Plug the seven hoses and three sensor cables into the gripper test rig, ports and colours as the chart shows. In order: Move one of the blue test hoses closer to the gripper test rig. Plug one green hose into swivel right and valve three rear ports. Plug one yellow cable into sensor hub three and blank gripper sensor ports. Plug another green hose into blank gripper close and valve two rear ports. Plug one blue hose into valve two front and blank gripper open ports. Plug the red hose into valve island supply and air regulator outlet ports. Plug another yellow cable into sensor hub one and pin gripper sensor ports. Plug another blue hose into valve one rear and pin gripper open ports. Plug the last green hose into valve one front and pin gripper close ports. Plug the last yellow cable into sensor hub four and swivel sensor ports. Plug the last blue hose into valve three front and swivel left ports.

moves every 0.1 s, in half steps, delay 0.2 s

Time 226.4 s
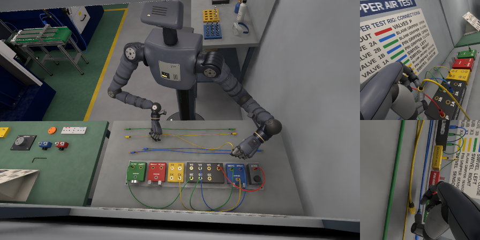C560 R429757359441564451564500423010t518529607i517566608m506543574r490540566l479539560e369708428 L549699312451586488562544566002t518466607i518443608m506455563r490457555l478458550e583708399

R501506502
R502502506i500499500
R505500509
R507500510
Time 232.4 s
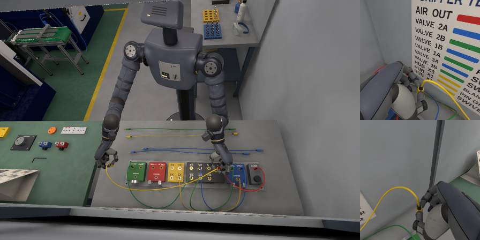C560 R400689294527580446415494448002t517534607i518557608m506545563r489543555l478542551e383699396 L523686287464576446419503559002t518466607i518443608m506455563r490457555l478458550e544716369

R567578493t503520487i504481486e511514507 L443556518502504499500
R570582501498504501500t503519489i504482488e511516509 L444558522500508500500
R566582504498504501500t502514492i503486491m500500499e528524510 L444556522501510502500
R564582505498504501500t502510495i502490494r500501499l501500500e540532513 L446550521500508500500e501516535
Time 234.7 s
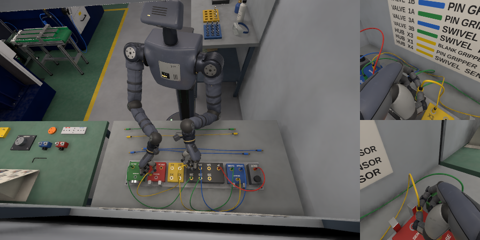C560 R437737294524575439408497461002t517534606i520557609m506545563r490544556l478542550e406714401 L490713299457577452426500567002t517466606i519443608m506455563r490457555l478458550e536725386

R529534491
R513526496
R504516499t503509496
R499510503
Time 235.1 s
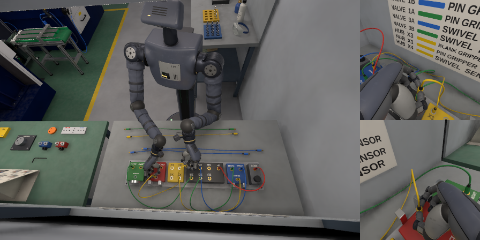C560 R442743292524575439408497461002t517534606i520557609m506545563r490544556l478542550e411714399 L490713299457577452426500567002t518466606i519443608m506455563r490457555l478458550e536725386

R499508503e496498499
R500510500
R499510498
R499512498t502511495i501489493
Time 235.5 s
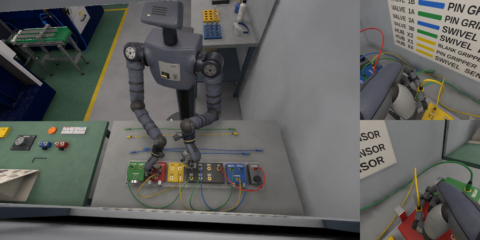C560 R442745292524575438408497461002t518534607i520557609m506545563r490544556l478542550e411714400 L490713299457577452426500567002t518466606i519443608m506455563r490457555l478458550e536725386

R500512500t501513494i501487492
Rt501515492i501485490
Rt501517491i501484489
Rt502519490i502482488
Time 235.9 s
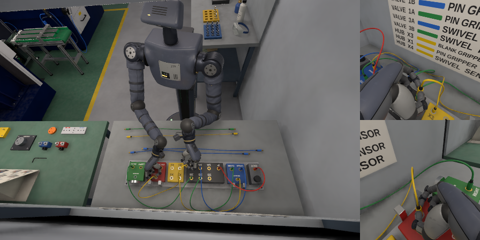C560 R442746292524575438408497461002t519534606i521557608m506545563r490544556l478542550e411714399 L490713299457577452426500567002t518466606i519443608m506455563r490457555l478458550e536725386

Rt503520488i504481486
hold
hold
hold
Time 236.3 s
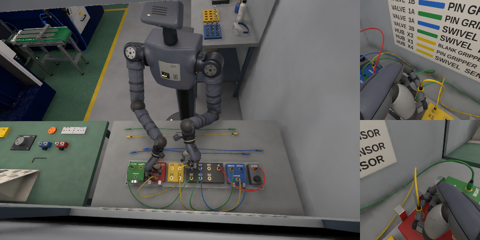C560 R442746291524575438408497461002t519534607i519557608m506545563r490544556l478542550e411714399 L490713299457577452426500567002t518466606i519443608m506455563r490457555l478458550e536725386

R501498502
R503492501
R503488501
R501488504
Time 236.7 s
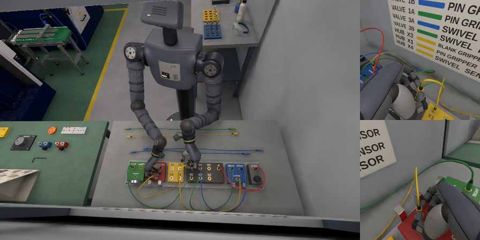C560 R442746292524575438408497461002t519534607i518557608m506545563r490544556l478542550e411714399 L490713299457577452426500567002t518466606i519443608m506455563r490457555l478458550e536725386

hold
R497500505t501517491i504484490
R499506503t500512494i502488493m500500499r500500499
R500510500t500510495i502490494
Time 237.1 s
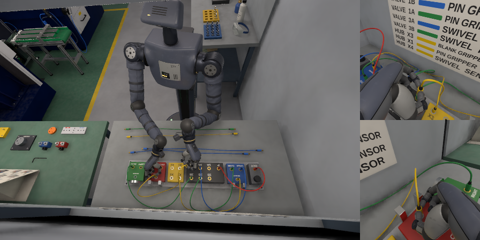C560 R442744292524575439408497461002t519534607i518557608m506545563r490544556l478542550e411714400 L490713299457577452426500567002t518466606i519443608m506455563r490457555l478458550e536725386

R500510500
R498510501500502500500
Rt502511494i502488492m500500501r500500501
R501508502t501514493i503486491
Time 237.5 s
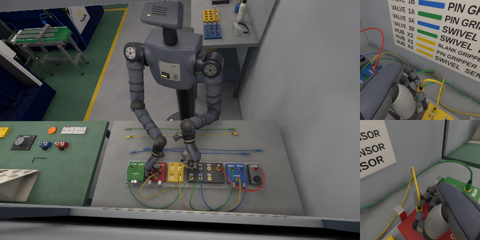C560 R442745292523575438408497461002t518534606i518557609m506545562r490543555l478542550e411714400 L490713299457577452426500567002t518466606i519443608m506455563r490457555l478458550e536725386

Rt501516491i503484490
Rt501518490i504483489
Rt501519489i504481487
Rt502520488i504480486
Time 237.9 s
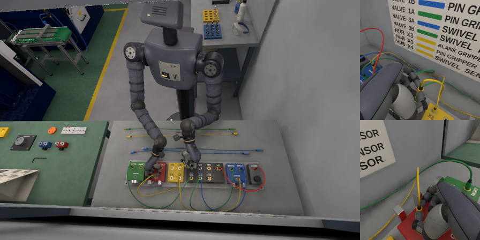C560 R442746292523575438408497461002t519534606i519557608m506545563r490543556l478542551e412714400 L490713299457577452426500567002t518466606i519443608m506455563r490457555l478458550e536725386

hold
hold
R500498500 L500500500
R500492500
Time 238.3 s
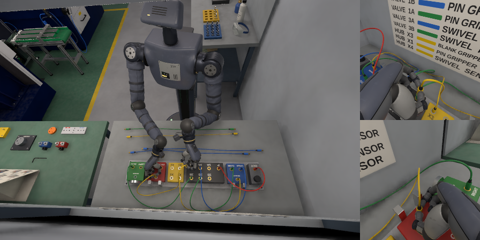C560 R442746292523575438408497461002t519534606i518557608m506545563r490543556l478542551e412714400 L490713299457577452426500567002t518466606i519443608m506455563r490457555l478458550e536725386

R502490499t501519489i504482487r500500499
R504492501t500514492i503486491m500500499
R504494501t499510495i502490494
R504500501
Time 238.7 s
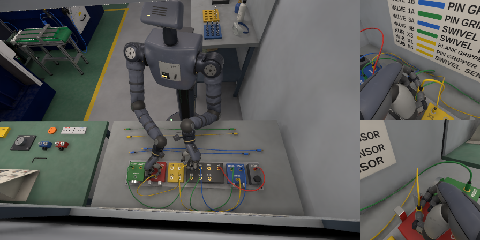C560 R442745292523575438408497461002t518534607i518557609m506545563r490543556l478542551e412714400 L490713299457577452426500567002t518466606i519443608m506455563r490457555l478458550e536725386

R502506499
R502510499
R500510500
R501512502t501510495i502488493m500500501
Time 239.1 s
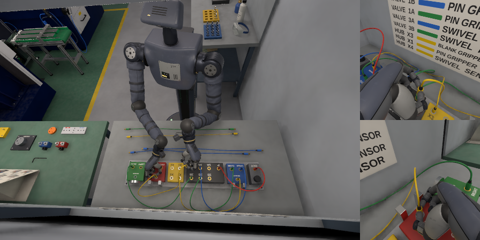C560 R443745292523575438408497462002t517534607i518557609m506545562r490543555l478542550e412714400 L490713299457577452426500567002t518466606i519443608m506455563r490457555l478458550e536725386

Rt502512494i503486492
Rt501514492i503485490
Rt502516491i504483489
Rt502518490i504482487
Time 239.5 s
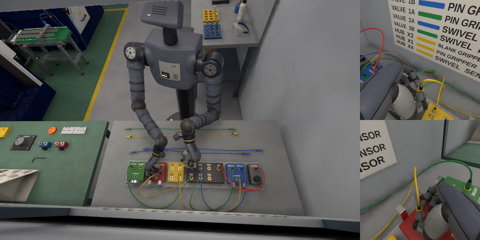C560 R443745292523575438408496462002t518534606i518557608m506545563r490543555l478542550e413714400 L490713299457577452426500567002t518466606i519443608m506455563r490457555l478458550e536725386

Rt502520489i504480486
R500510500
R500508500
R500498500
R500492500e492496496
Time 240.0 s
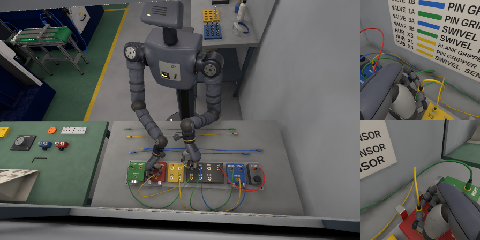C560 R443745292523575438408496461002t518534606i519557608m506545563r490543555l478542550e412714400 L490713299457577452426500567002t518466606i519443608m506455563r490457555l478458550e536725386

R499490498
R497492499t501515492i504484489m500500499
R496496499t500510495i502488492
R496500499t500509496i502489493 Lt502492496i501509494
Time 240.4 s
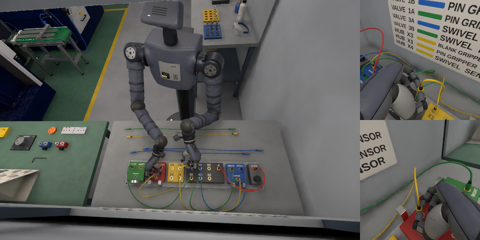C560 R443744292523575438408497461002t518534606i518557609m506545563r490543555l478542550e412713399 L490713299457577452426500567002t518466606i519443608m506455563r490457555l478458550e536725386

R497506499
R499510498
R502510499
R501508502
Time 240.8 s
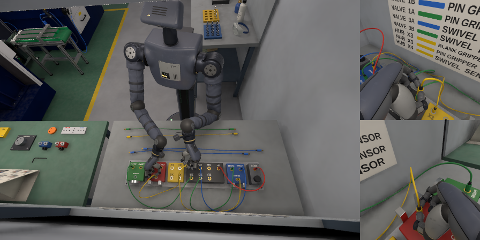C560 R442744292523575438408497461002t516534606i519557609m506545562r490543555l478542550e411713399 L490713299457577452426500567002t518466606i518443608m506455563r490457555l478458550e536725386

Rt501510495m500500501
R500506500t502512494i503487492
Rt502514492i503486490
Rt502516491i504484489
